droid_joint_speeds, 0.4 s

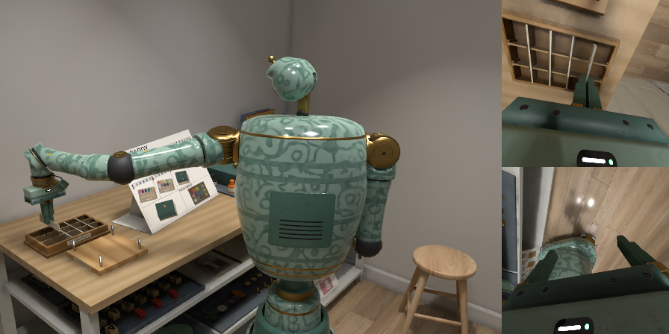R joints 1 -1 -4 103 38 -118 43, 350 -215 657, 0 0 -100, 0 -100 0, 110. L joints 111 125 -95 55 117 -110 20, -4 794 931, 0 0 -100, -82 58 0, 2. Torso joints 299. Base. Camera -1282 78 1573, 94 5 -32, 6 -100 2

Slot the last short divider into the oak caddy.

[0.00, 0.00, 0.00, 0.00, 0.00, 0.00, 0.00, 0.00, 0.08, -0.01, -0.12, -0.06, -0.06, 0.10, -0.07, 1.00, 0.000, 0.000, 0.000, 0.000]
